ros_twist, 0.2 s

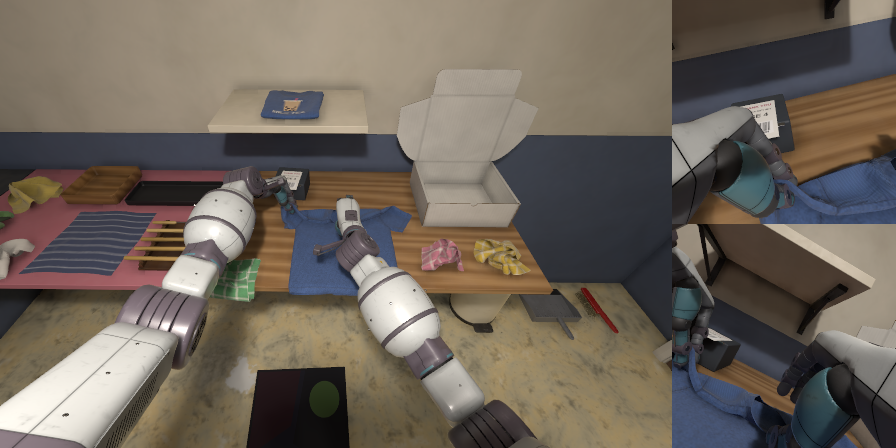R 888 -20 850, 63 8 -78, 78 -5 62, 40, tips 22 27 153, 30 88 155, 6 88 154. L 982 155 824, 6 -38 -92, -100 -3 -5, 0, tips 18 -46 154, 31 -61 154, 6 -63 153. Base. Head 0 43. Camera 164 0 1505, 73 0 -68, 0 -100 0

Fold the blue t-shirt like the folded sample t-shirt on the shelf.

right_twist: {linear: {x: 0.036, y: 0.083, z: -0.052}, angular: {x: 0.00, y: -0.06, z: 0.00}}
right_gripper: {position: 0.041}
right_thumb: {thumb_x: 0.000, thumb_y: 0.000, thumb_z: 0.000}
right_index: {index_x: 0.000, index_y: 0.000, index_z: 0.000}
right_middle: {middle_x: 0.000, middle_y: 0.000, middle_z: 0.000}
left_twist: {linear: {x: 0.000, y: 0.000, z: 0.000}, angular: {x: 0.00, y: 0.00, z: 0.00}}
left_gripper: {position: 0.000}
left_thumb: {thumb_x: 0.000, thumb_y: 0.000, thumb_z: 0.000}
left_index: {index_x: 0.000, index_y: 0.000, index_z: 0.000}
left_middle: {middle_x: 0.000, middle_y: 0.000, middle_z: 0.000}
cmd_vel: {linear: {x: 0.000, y: 0.000}, angular: {z: 0.00}}
head: {pan: 0.00, tilt: 0.00}
